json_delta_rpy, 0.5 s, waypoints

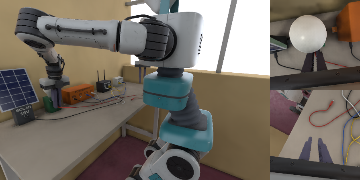R 343 -334 104, -6 16 -98, 94 35 0, 21. L 605 230 46, 17 0 -98, -1 -100 -1, 9. Base. Camera -93 585 352, 46 -84 -30, -87 -48 2

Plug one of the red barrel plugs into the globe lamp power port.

{"right": {"position": {"x": 0.1, "y": 0.0, "z": -0.3}, "rotation": {"roll": -0.3, "pitch": 0.0, "yaw": -0.1}}, "left": {"position": {"x": 3.3, "y": -0.4, "z": 1.1}, "rotation": {"roll": -0.4, "pitch": -0.1, "yaw": 0.4}, "grip": 0.00}, "base": {"forward": 0.1, "left": 0.0, "turn_left": 0.0}}
